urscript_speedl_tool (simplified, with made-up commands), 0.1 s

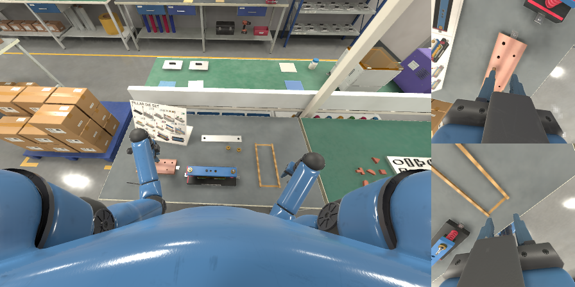R 383 748 221, 0 100 0, 82 0 -57, 45. L -345 770 353, 1 100 0, 15 0 -99, 34. Base. Head 0 60. Camera 928, 0 87 50, 100 0 0

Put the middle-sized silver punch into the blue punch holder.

right: speedl(in_tool([0.000, 0.000, 0.000, 0.00, 0.00, 0.00]), a=5)
right: rq_move(134)
left: speedl(in_tool([-0.206, -0.089, 0.067, -0.01, 0.00, -0.15]), a=5)
left: rq_move(162)
set_base([0.000, 0.000, 0.00])
set_head([0.00, 0.00])
